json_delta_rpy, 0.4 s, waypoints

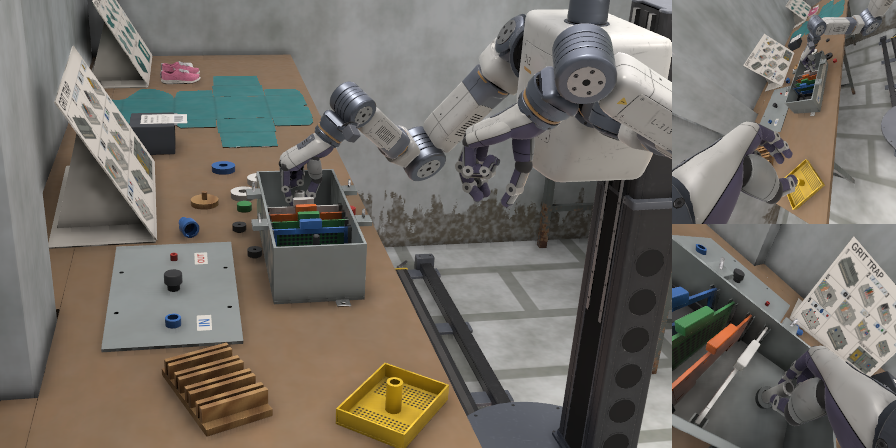R 553 -130 66, 1 0 -100, 100 -2 1, 5, tips 19 32 124, 16 60 126, 7 45 63, -10 43 56, -22 41 51. L 380 481 318, 0 0 -100, -65 76 0, 24, tips 15 -28 124, 24 -66 125, 6 -66 125, -10 -40 66, -21 -39 60. Base. Camera 792 1525 752, -17 -90 -40, -98 18 3

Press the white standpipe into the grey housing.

{"right": {"position": {"x": 0.5, "y": -0.8, "z": -10.0}, "rotation": {"roll": -0.1, "pitch": 0.6, "yaw": 0.0}, "grip": 0.00, "thumb": {"thumb_x": 0.0, "thumb_y": 33.0, "thumb_z": -16.0}, "index": {"index_x": 7.6, "index_y": -35.0, "index_z": -18.9}, "middle": {"middle_x": 0.0, "middle_y": 0.1, "middle_z": 0.0}, "ring": {"ring_x": -0.2, "ring_y": 0.3, "ring_z": -0.3}, "little": {"little_x": 0.4, "little_y": 0.0, "little_z": 0.0}}, "left": {"position": {"x": 1.3, "y": -0.3, "z": -0.2}, "rotation": {"roll": 0.0, "pitch": 0.1, "yaw": 0.0}, "index": {"index_x": -0.4, "index_y": -0.7, "index_z": 0.0}, "middle": {"middle_x": 0.0, "middle_y": 0.1, "middle_z": 0.0}, "ring": {"ring_x": -0.1, "ring_y": -0.2, "ring_z": -0.8}, "little": {"little_x": 0.3, "little_y": 0.1, "little_z": 0.1}}, "base": {"forward": 0.0, "left": 0.1, "turn_left": 0.0}}
